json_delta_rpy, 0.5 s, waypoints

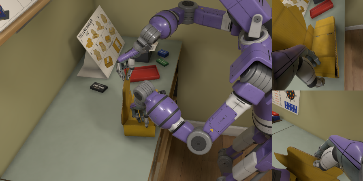R 580 55 1070, -1 27 -96, 99 12 2, 0, tips 15 40 124, 24 53 125, 5 53 125, -10 44 56. L 483 147 900, -17 20 -96, -61 75 27, 41, tips 15 -19 124, 24 -74 125, 7 -76 125, -10 -40 66. Base. Camera 230 1201 1921, 20 -76 -61, -97 -23 -4

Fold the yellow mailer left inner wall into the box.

{"right": {"position": {"x": -0.2, "y": 0.4, "z": -5.4}, "rotation": {"roll": -0.3, "pitch": 0.4, "yaw": 0.1}, "thumb": {"thumb_x": 3.3, "thumb_y": 23.0, "thumb_z": -10.0}, "index": {"index_x": -2.8, "index_y": -11.5, "index_z": -5.1}, "middle": {"middle_x": -0.3, "middle_y": -10.1, "middle_z": -5.0}, "ring": {"ring_x": 0.0, "ring_y": 0.1, "ring_z": 0.0}}, "left": {"position": {"x": 16.5, "y": 9.1, "z": -15.7}, "rotation": {"roll": -15.5, "pitch": -12.6, "yaw": -29.0}, "grip": 0.15, "thumb": {"thumb_x": 0.5, "thumb_y": -11.9, "thumb_z": -2.5}, "index": {"index_x": -0.5, "index_y": 5.9, "index_z": -1.1}, "middle": {"middle_x": -0.6, "middle_y": 6.5, "middle_z": -0.6}, "ring": {"ring_x": 0.0, "ring_y": -0.1, "ring_z": -2.0}}, "base": {"forward": 0.1, "left": 0.2, "turn_left": 0.0}}
